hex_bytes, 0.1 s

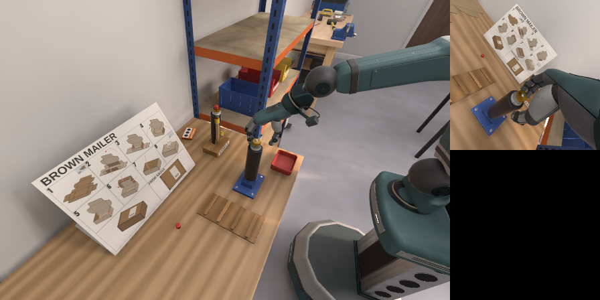R 131 428 490, 0 100 0, -98 0 22, 47, tips 15 18 124, 25 82 126, 6 77 126. Base. Camera 1440, 2 70 72, 100 -3 0

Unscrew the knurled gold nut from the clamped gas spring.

800800800800800800ABB8008008007F67EB8017FE7ED7F7800800800
